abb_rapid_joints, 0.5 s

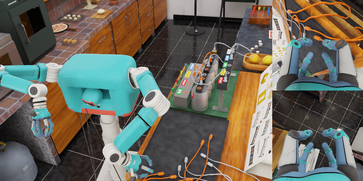R joints 109 64 -85 128 -104 66 33, 451 -129 230, 57 19 -80, -33 -83 -44, 37, tips 0 -25 123, 24 0 123, 0 25 123, -25 0 123. L joints 97 51 -109 84 -85 102 20, 466 379 87, -28 61 -74, 81 -26 -52, 36, tips 0 25 123, 25 0 123, 0 -25 123, -25 0 123. Torso joints 452. Base. Camera 1229 635 1138, -76 -26 -59, -24 96 -11
T_ROB_R: MoveAbsJ [108.6,64.1,-85.0,128.3,-104.2,66.1,32.8], vmax, fine, tool0;
T_ROB_R: g_MoveTo 36.8;
T_ROB_R: Set_thumb [0.0,-25.1,123.2];
T_ROB_R: Set_index [24.2,0.0,122.9];
T_ROB_R: Set_middle [0.0,25.2,123.1];
T_ROB_R: Set_ring [-24.6,0.0,123.3];
T_ROB_L: MoveAbsJ [97.1,50.6,-109.2,83.8,-84.7,101.9,20.4], vmax, fine, tool0;
T_ROB_L: g_MoveTo 35.9;
T_ROB_L: Set_thumb [0.0,24.5,123.0];
T_ROB_L: Set_index [25.1,0.0,123.1];
T_ROB_L: Set_middle [0.0,-24.7,123.1];
T_ROB_L: Set_ring [-25.0,0.0,123.1];
Set_torso [451.6];
Set_base [0.0,0.0,0.0];

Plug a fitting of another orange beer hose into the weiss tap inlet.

T_ROB_R: MoveAbsJ [108.6,64.0,-85.0,128.1,-104.1,66.2,32.8], vmax, fine, tool0;
T_ROB_R: g_MoveTo 36.7;
T_ROB_R: Set_thumb [0.0,-25.2,123.1];
T_ROB_R: Set_index [24.4,0.0,123.0];
T_ROB_R: Set_middle [0.0,24.9,123.0];
T_ROB_R: Set_ring [-24.5,0.0,123.3];
T_ROB_L: MoveAbsJ [96.2,51.1,-111.5,83.5,-85.2,100.3,18.2], vmax, fine, tool0;
T_ROB_L: g_MoveTo 36.2;
T_ROB_L: Set_thumb [0.0,24.2,123.4];
T_ROB_L: Set_index [24.6,0.0,122.9];
T_ROB_L: Set_middle [0.0,-24.9,122.7];
T_ROB_L: Set_ring [-24.9,0.0,123.1];
Set_base [0.1,0.0,0.0];
